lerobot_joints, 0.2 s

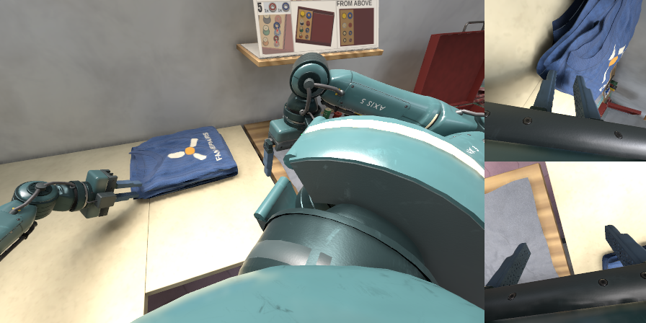R joints 103 125 -86 143 -83 105 -122, 172 -420 955, -1 -1 -100, 63 78 -1, 106. L joints 74 -7 -94 39 -49 46 19, 544 -201 834, -3 -79 -61, -3 -61 80, 25. Torso joints 343. Base. Head -56 42. Camera 76 -69 1278, 41 -62 -67, -83 -56 0
{"right_j1.pos": 103.1, "right_j2.pos": 124.7, "right_j3.pos": -85.8, "right_j4.pos": 143.1, "right_j5.pos": -82.6, "right_j6.pos": 105.4, "right_j7.pos": -122.2, "right_grip.pos": 96, "left_j1.pos": 73.9, "left_j2.pos": -7.4, "left_j3.pos": -94.0, "left_j4.pos": 39.5, "left_j5.pos": -48.6, "left_j6.pos": 45.6, "left_j7.pos": 19.5, "left_grip.pos": 23, "t1.pos": 343.4, "forward.pos": 0.0, "left.pos": 0.0, "turn_left.pos": 0.0, "pan.pos": -56.1, "tilt.pos": 42.1}

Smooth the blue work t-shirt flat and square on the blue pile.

{"right_j1.pos": 103.1, "right_j2.pos": 124.7, "right_j3.pos": -85.8, "right_j4.pos": 143.1, "right_j5.pos": -82.6, "right_j6.pos": 105.4, "right_j7.pos": -122.2, "right_grip.pos": 96, "left_j1.pos": 73.6, "left_j2.pos": -7.9, "left_j3.pos": -93.9, "left_j4.pos": 38.7, "left_j5.pos": -48.6, "left_j6.pos": 45.7, "left_j7.pos": 19.1, "left_grip.pos": 23, "t1.pos": 343.4, "forward.pos": 0.1, "left.pos": -0.1, "turn_left.pos": 0.0, "pan.pos": -56.0, "tilt.pos": 42.1}
